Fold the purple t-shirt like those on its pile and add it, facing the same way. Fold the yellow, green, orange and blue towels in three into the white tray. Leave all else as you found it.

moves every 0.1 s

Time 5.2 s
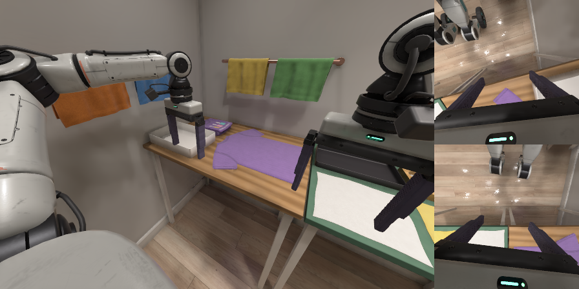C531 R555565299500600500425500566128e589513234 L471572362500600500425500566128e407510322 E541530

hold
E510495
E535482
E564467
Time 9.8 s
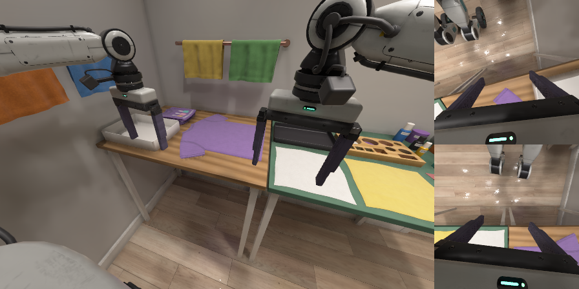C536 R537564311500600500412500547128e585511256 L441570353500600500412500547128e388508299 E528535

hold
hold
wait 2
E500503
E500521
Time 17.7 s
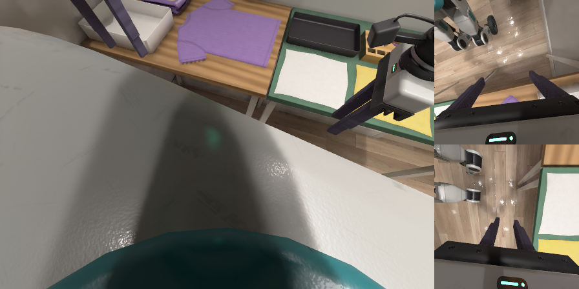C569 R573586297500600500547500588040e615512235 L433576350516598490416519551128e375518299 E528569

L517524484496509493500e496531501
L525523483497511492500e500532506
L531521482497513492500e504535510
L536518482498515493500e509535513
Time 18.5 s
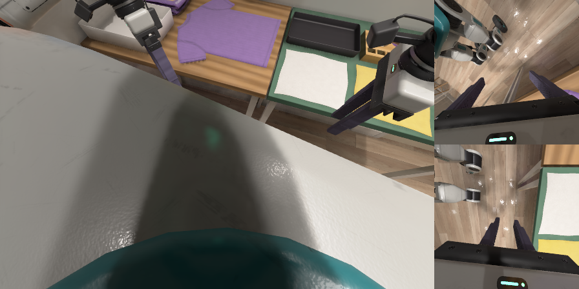C569 R573586297500600500547500588040e615512235 L465590333526593475456535583128e384545311 E528569

L544501478504523496500e528511525
L541498478505523497500e530506525
L537496479507523498500e531501524
L532496480508523499500e530496522
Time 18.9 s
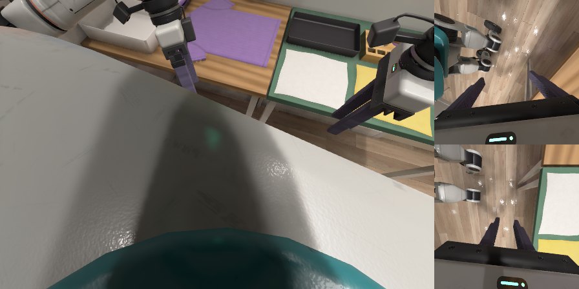C569 R573586297500600500547500588040e615512235 L483589324520595475490527596128e398548322 E528569

L528496481508522500500e532491521
L523496483508521501500e529489518
L518496485509519502500e529485516
L514496487509517502500e526485513
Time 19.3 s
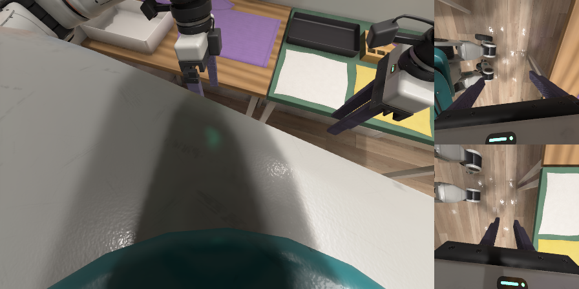C569 R573586297500600500547500588040e615512235 L492587316510598484521514597128e412543331 E528569

L511497490509516503500e524485511
L508497492508514503500e521484509
Re499498500 L506498494507512503500e518484507
L504498496506510503500e514485505
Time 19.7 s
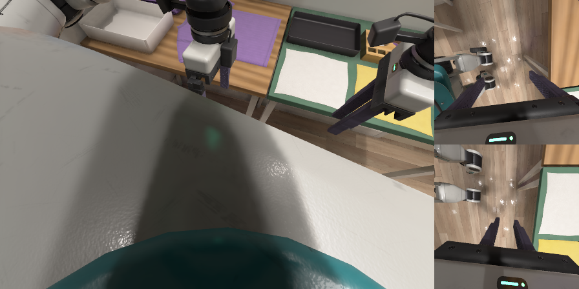C569 R573585297500600500547500588040e615511235 L495586313503600495540504591128e422536335 E528569

L502498497505508503500e511489504
L502499498504506502500
L501499499503503501500
hold
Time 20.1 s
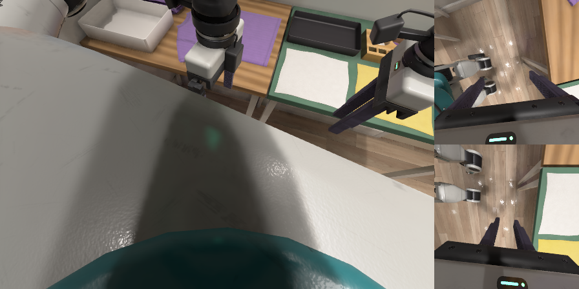C569 R573585297500600500547500588040e615510235 L496585312500600500547500588128e426532336 E528569

hold
hold
E504494
E516473
L500500500500501500500 E535441
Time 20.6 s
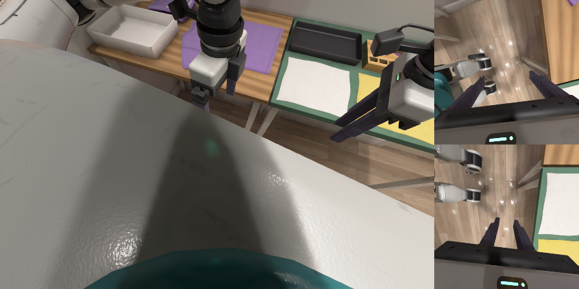C566 R575586293500600500551500586040e615511229 L499586311500600500550500586128e430533338 E530565

E555408
E569383
E576372
E573376
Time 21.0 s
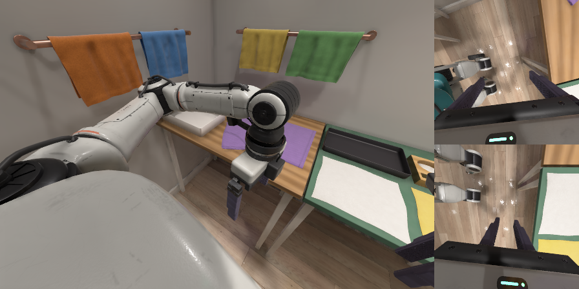C537 R589595261500600500574500567040e608521188 L521595301500600500574500567128e464542347 E547536

E562395
E542428
hold
hold
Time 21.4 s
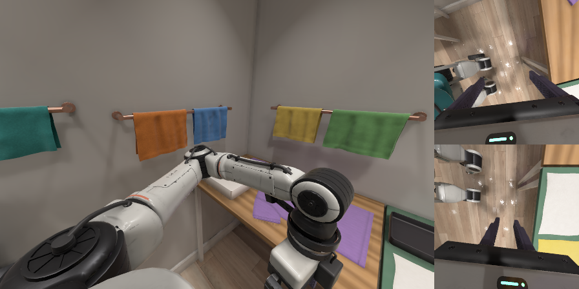C519 R593602242500600500585500553040e598528167 L534602294500600500585500552128e486549349 E558519

hold
hold
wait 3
B500500503
B500500511
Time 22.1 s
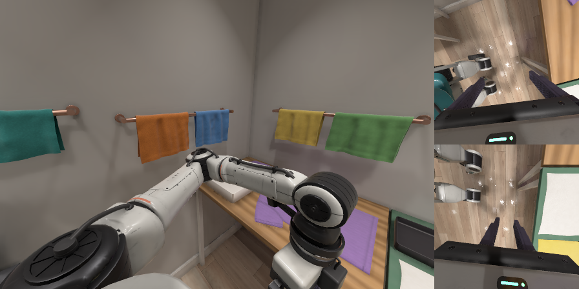C519 R593602242500600500585500552040e598528167 L535602294500600500585500552128e486549349 E558518

B500500522
R500500501 B500500533
B500500544
L500500501500499500500 B500500553
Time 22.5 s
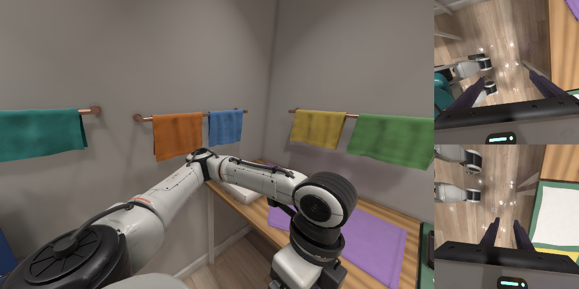C519 R593602242500600500585500552040e598528167 L534602294500600500585500552128e486549349 E558518

B500500561
R500500501 B500500567
L499500500 B500500571
B500500574
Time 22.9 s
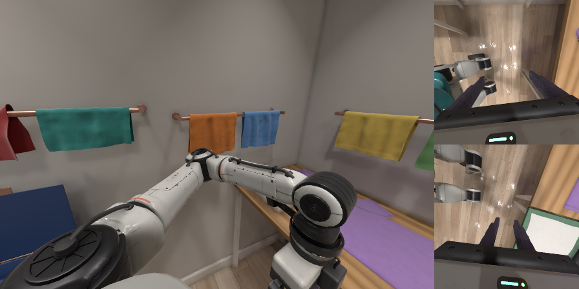C519 R593602242500600500585500552040e599528170 L534602294500600500585500553128e482549350 E558518

B500500576
B500500575
B500500572
B500500568
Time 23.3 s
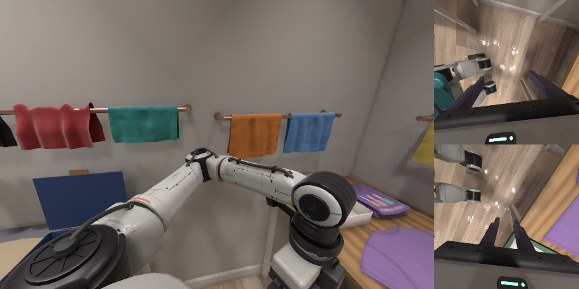C519 R593602242500600500585500552040e599528170 L534602294500600500585500553128e482549350 E558518

B500500562
B500500555
B500500546
R500500499 B500500536
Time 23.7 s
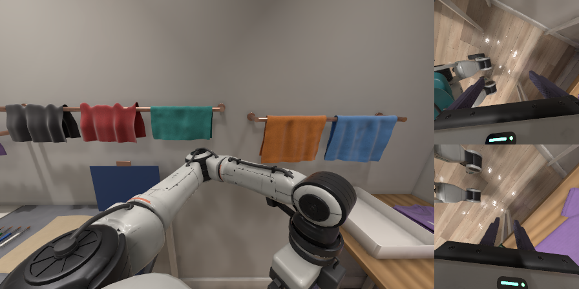C519 R593602242500600500585500552040e598528167 L534602294500600500585500553128e486549349 E558518

B500500525
L501500500 B500500513
R500500499 L501500499 B503500504
B513500500
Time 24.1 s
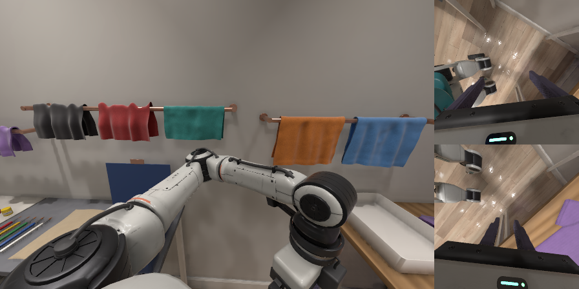C519 R593602242500600500585500552040e598528167 L535602294500600500585500553128e486549349 E558518

R501500500 B528500500
B542500500
B551500501
B555500501
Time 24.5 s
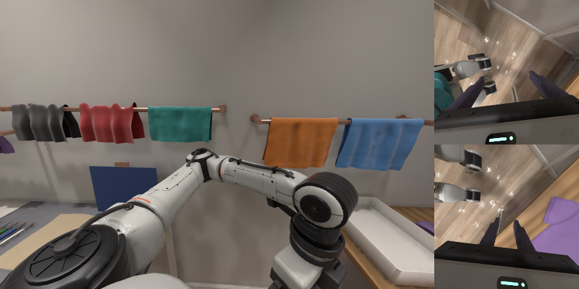C519 R593602242500600500585499552040e598528166 L535602294500600500585500553128e486549349 E558518

B555500501
B550500500
L500500500 B540500500
L499500500500501500500 B527500500
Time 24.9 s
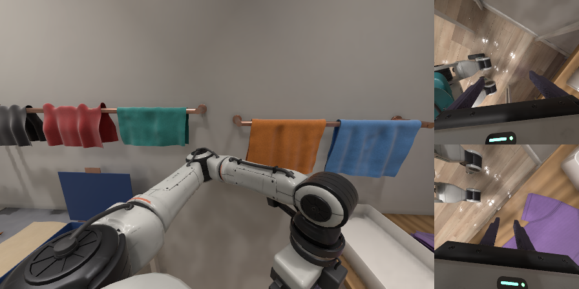C519 R593602241500600500585500552040e597528166 L534602293500600500585500553128e486549349 E558518

B512500500
L499499499
B499500500
B501500501
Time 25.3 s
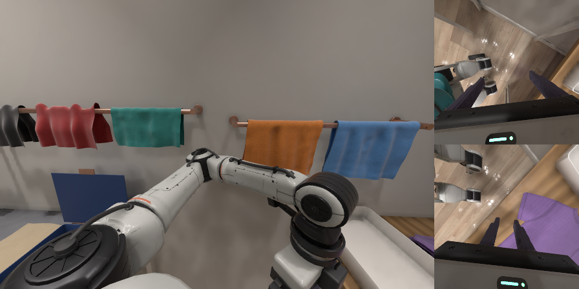C519 R593602242500600500585500552040e598528167 L535602294500600500585500552128e487550350 E558518

B504500501
B505500500
B506500499
B507500500
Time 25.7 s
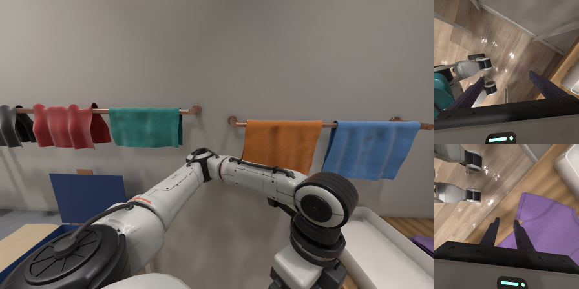C519 R593602242500600500585500552040e598528167 L535602294500600500585500552128e486549349 E558518

B507500500
B508500500
B508500500
B509500500
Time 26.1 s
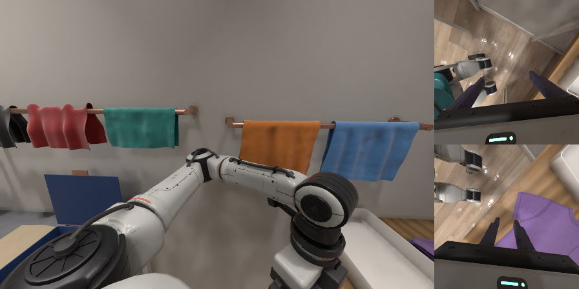C519 R593602242500600500585500552040e598528167 L535602294500600500585500552128e486549349 E558518

B509500500
B510500500
B510500500
B510500500
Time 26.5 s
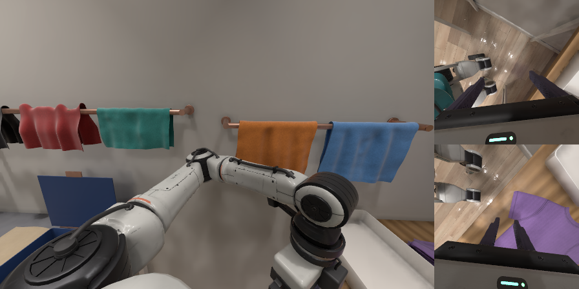C519 R593602241500600500585500552040e598528167 L535602294500600500585500552128e486549349 E558518

B510500501
B511500501
B511500500
B510500500
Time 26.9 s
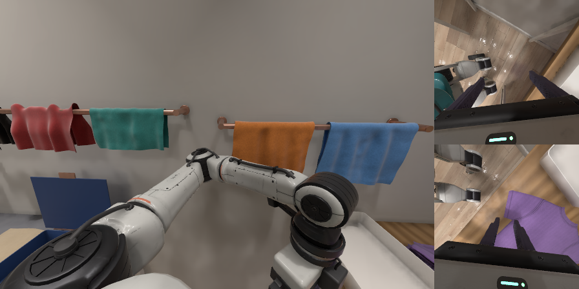C519 R593602241500600500585500552040e598528166 L535602294500600500585500552128e486549349 E558518

B509500500
B509500500
B509500500
B509500500
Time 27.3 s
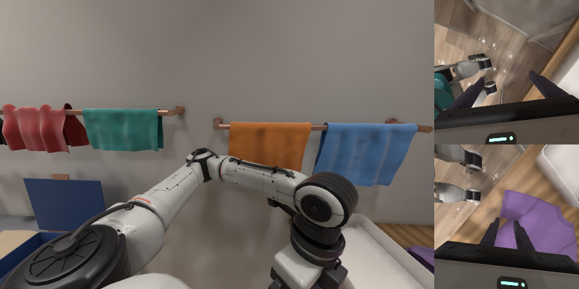C519 R593602242500600500585500552040e598528167 L535602294500600500585500552128e487549350 E558518

B508500500
B507500500
B506500500
B505500500
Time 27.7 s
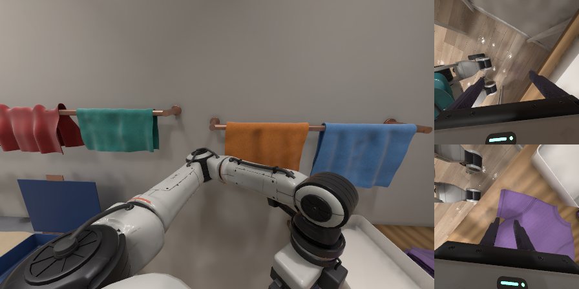C519 R593602241500600500585500552040e598528167 L535602294500600500585500552128e486549349 E558518

B505500500
hold
B503500500
hold
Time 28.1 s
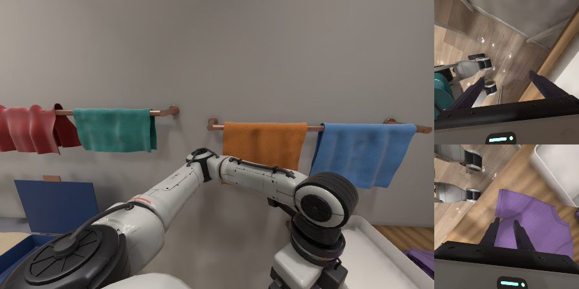C519 R593602242500600500585500552040e598528167 L535602294500600500585500552128e486549349 E558518

hold
hold
hold
B502500500
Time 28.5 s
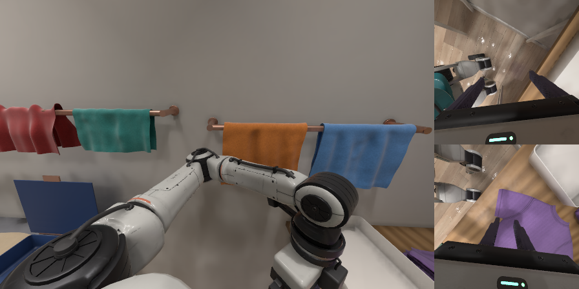C519 R593602242500600500585500552040e598528167 L535602294500600500585500552128e486549349 E558518

hold
B503500500
B503500500
B504500500
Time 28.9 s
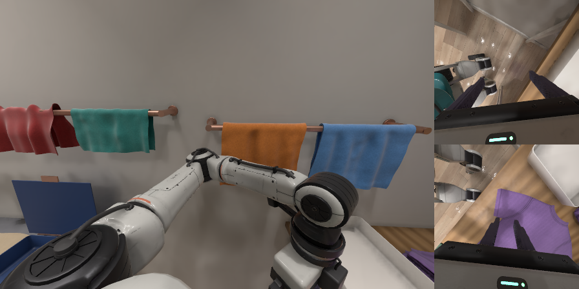C519 R593602242500600500585500552040e598528167 L535602294500600500585500552128e486549349 E558518

B504500500
B504500500
B505500500
B505500500
